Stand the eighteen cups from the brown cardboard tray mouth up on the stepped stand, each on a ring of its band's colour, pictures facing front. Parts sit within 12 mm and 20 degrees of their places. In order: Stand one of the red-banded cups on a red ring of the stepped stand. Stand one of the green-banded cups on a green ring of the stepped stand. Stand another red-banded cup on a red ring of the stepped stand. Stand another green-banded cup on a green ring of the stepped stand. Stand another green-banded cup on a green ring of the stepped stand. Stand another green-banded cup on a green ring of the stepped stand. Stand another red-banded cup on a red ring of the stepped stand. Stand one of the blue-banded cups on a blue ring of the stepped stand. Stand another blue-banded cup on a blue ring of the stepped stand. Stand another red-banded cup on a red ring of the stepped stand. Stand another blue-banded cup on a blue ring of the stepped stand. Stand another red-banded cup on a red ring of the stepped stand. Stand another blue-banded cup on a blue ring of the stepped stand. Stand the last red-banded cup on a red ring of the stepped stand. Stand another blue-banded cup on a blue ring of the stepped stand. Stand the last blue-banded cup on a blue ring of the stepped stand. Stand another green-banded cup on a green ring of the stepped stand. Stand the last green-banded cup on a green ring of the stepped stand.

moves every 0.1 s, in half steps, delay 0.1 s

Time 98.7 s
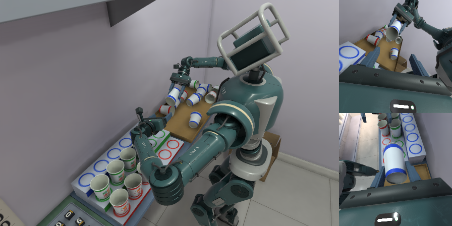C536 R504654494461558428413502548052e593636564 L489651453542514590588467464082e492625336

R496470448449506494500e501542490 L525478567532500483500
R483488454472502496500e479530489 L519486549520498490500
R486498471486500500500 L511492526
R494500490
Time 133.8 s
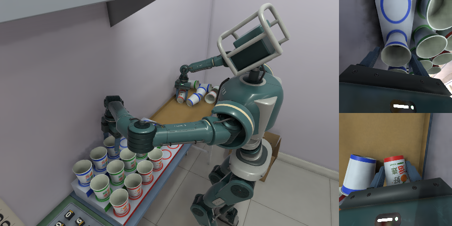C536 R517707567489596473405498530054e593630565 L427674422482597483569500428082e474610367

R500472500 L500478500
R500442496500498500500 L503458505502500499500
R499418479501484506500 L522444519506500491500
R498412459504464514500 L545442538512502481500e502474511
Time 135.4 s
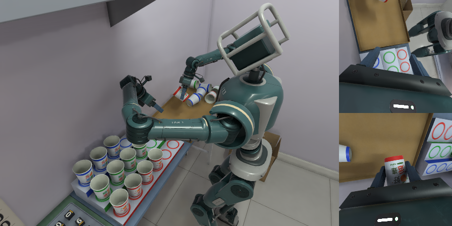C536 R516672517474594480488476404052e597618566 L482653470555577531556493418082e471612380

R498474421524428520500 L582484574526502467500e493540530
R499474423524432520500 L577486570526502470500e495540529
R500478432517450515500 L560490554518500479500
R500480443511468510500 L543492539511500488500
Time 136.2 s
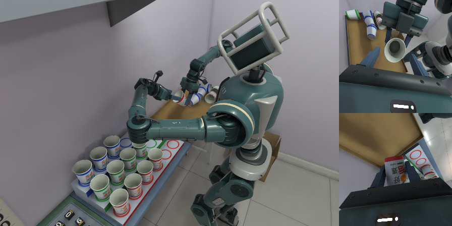C536 R516664494468593483549501413052e582611562 L504649489573552544553497415082e469622390

L507508507500502496500
L516514514499504494500
L525518517499504494500
L528518518500502496500
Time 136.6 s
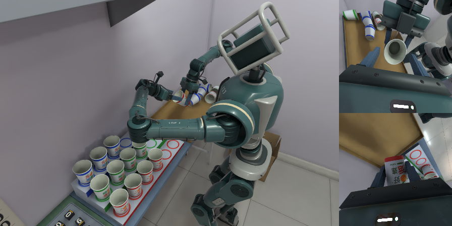C536 R516664494468593482549500413052e582611562 L506651490576550542551495414082e469624392

L526516515
L521512511500500500476
L510508505
hold
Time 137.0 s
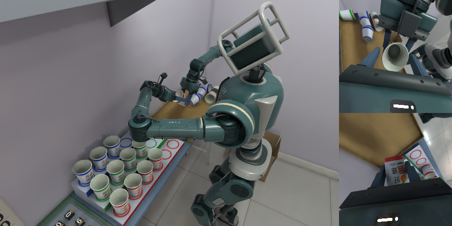C536 R516664494468593482549500413052e582611562 L511654493577549541550494414076e469626396

L500500500
hold
R500500500500500500497
R500500500500500500524
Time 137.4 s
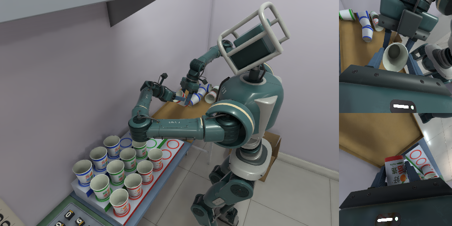C536 R516664494468593482549500413050e582611562 L511654493577549541550494414060e469626396

hold
hold
hold
hold
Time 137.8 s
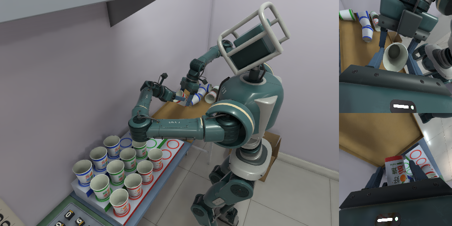C536 R516664494468593482549500413074e582611562 L511654493576549541550494414060e469626396

hold
R501496502 L499500498
R510476508 L491494494
R518458522499504498505 L482488490
R523472547492528491500 L472486482
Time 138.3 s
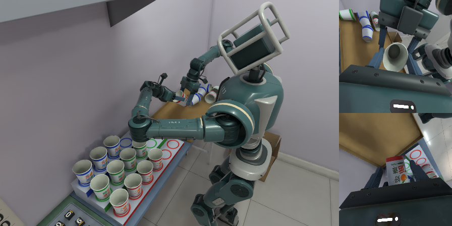C536 R517662495468593482549500413074e583610562 L511654493577549541550494414060e469626396

R524498568484554482500 L467488474501502502500
R520514573480570475500 L466500457499504510500e498480466
R517518565481574474500 L472514444497506521500e500478455
R516520563483576473500 L477522437496510528500e503478456
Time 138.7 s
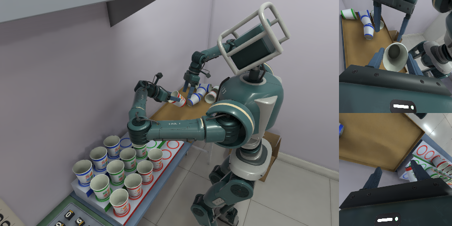C536 R521660508473595483515487402079e595611565 L504652487575552540549496413060e469624390

R516520563484576475500 L480528435496514531500
R516524563486578474500e525506503 L483534435494514532500
R516524563489580474500e519500500 L485534434493514530500
R513524563491580475500 L485534434493516530500
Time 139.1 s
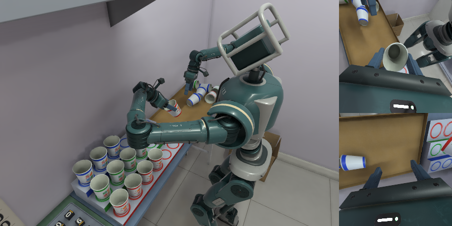C536 R525664520481597483463477410079e601614566 L500657474567567534543503410060e470620381

R514524564493580474500 L485534434493518530500
R516524563494578475500 L486532436493516530500
R516524563497580476500 L485534434492518529500
R515524561498580475500e504498500 L485534434491518527500
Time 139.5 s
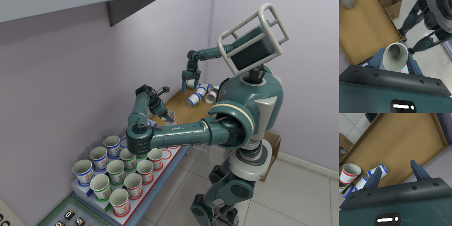C536 R528670535492598484411486456079e605615566 L496665458550583522530507405060e472617372

R513524563500578474500 L484536437489518528500
R512526561502578477500 L485536439489518528500e511490472
R514530560504580476500 L486534440490518525500
R515532554507578477500 L490534450491514520500
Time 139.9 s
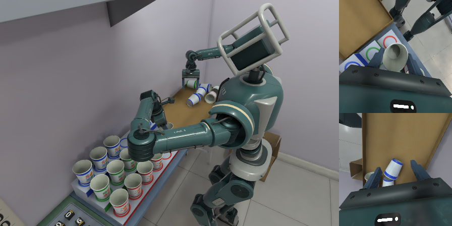C536 R531675549501599486401504515079e606615566 L493673444534594510515505401060e474616364

R513536546508572479500 L491536463493510511500
R507544531507558484500 L494534480496506505500
R504546514505540490500 L499528494
R502528503503520493500 L500514500498500501500
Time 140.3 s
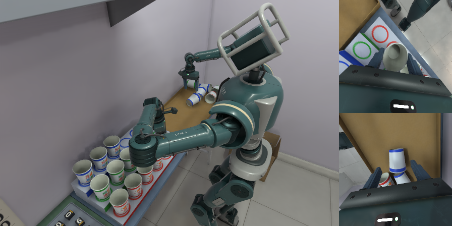C536 R534683559510599486424516563079e604617566 L491681436525597503507502400060e476618360

hold
R500500500 L500500500
hold
R500504500 L501502502
R502528496501498502500 L501510502500502500500
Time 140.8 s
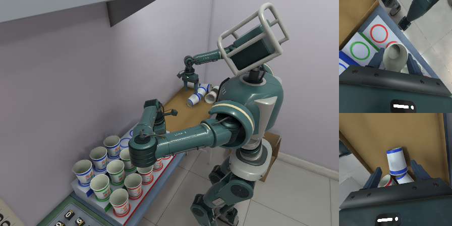C536 R534687559511598487431517570079e602618566 L491682436524597502507501400060e475618361

R507554493 L504520502501504497500
R511572491501498502500 L504528502501506497500
R511574491e494518499 L501530502501506497500
R508562490 L500528500499504498500
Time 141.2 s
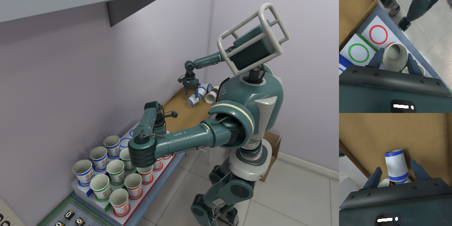C536 R536697558511599487430516569079e602622567 L491686437525597502504501400060e475620362

R504540495501500502471 L500522500500502500522
R502520499 L500514500
R502506499
L500500500
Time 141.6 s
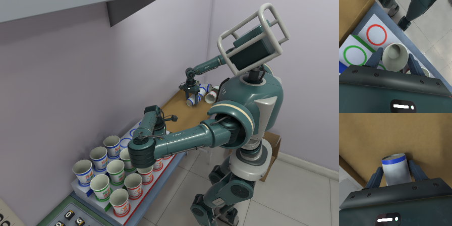C536 R537707557510599488429516569072e601624567 L491691437526597501502501400068e474622363

R500500500
hold
R498496501 L500498500
R497474502 L500488500
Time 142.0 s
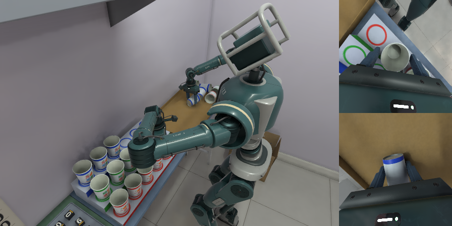C536 R537707557510599488429516569054e601624567 L491691437526597501502501400082e474622363

R492448503499502498500 L500476500
R486424492497514499500 L500464500e502482496
R478414476494530499500 L501456502502496499500e504476495
R473424458488548496500 L503450512505486497500
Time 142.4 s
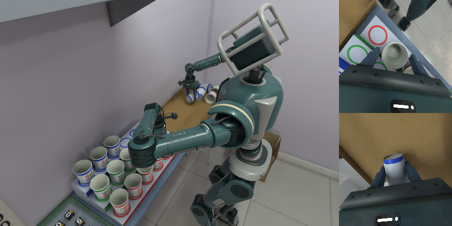C536 R535697556510599487433516572052e602621567 L491686437526597502502501400082e475620362

R471440443482564495500 L505446523510474494500
R470454434480572491500e492482498 L505446530514468492500
R471460431480572487500 L505448535515466490500
R470462429478572483500 L506448536514466489500
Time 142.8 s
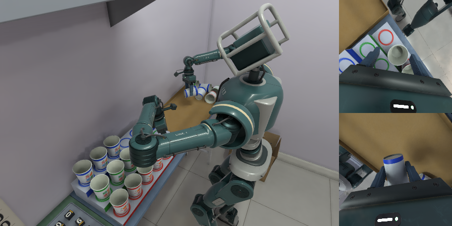C536 R529683545504596472470528591052e601617566 L492675441529595513519508402082e476617360

R470464429477572482500 L506450539513466487500
R473466430477570479500 L507452541515466486500
R472466428475568475500 L507450541514466484500
R470464426471566473500 L507450541513468483500
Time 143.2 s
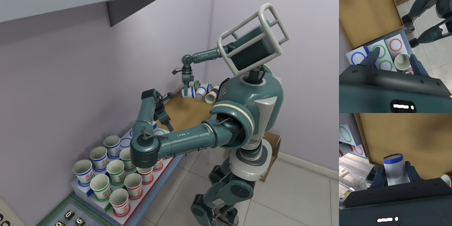C536 R523675530498590456525543587052e598615566 L493664449532590531544515412082e477615358

R470464429472564470500 L506450543514468482500
R471464431472564466500e481486496 L506452543513468480500
R472464428469562463500e478486495 L508450542515470479500
R472464428467558462500e477486493 L508450542514472477500
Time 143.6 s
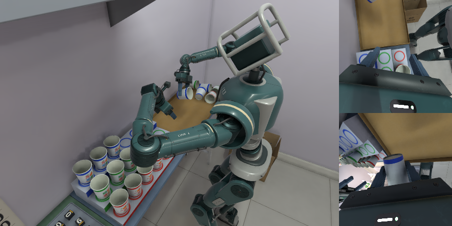C536 R516667514492580441570547553052e594613565 L495653458534581547566515427082e477614358

R473464430467556459500e477490493 L507452541513472475500
R471462431466554457500e477492493 L505452542513474475500
R471462431465550456500 L506452539511476476500
R472464433466546453500 L504458533511480479500
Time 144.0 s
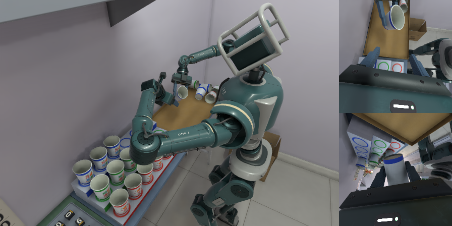C536 R510659498485567427596528507052e588611564 L496642468536569562582508444082e477613359

R474466436468540456500 L504464528508484483500
R477470441475530468500 L503470524506490487500e498488508
R481474451485518479500 L503478517503494493500
R489484474492508491500 L503488508
